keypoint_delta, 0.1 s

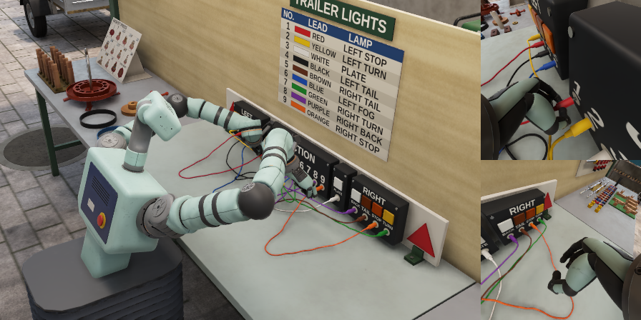R 201 926 1411, 11 89 43, 66 26 -70, 11, tips 14 23 90, 14 56 91, 5 36 62. L 102 1071 1893, 59 81 4, 52 -34 -78, 1, tips 14 -30 89, 15 -48 92, 5 -38 52. Base. Camera 1918, 0 50 87, 100 0 0

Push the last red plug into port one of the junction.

R500500500498499503504502497t500499500i500500500m500500500 L501499500499502504503499497t503482490i504519487m500501501 B500500500
